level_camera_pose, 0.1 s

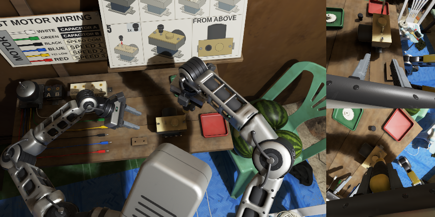R 81 843 398, 1 100 1, 84 0 -54, 29. L -97 972 393, 73 68 -5, -8 0 -100, 46. Base. Camera 1860, 0 91 41, 100 0 0
R520711350501600501584500446029 L476743348573568495492500400046 B500500500

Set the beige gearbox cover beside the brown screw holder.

R520711350501600500546499411019
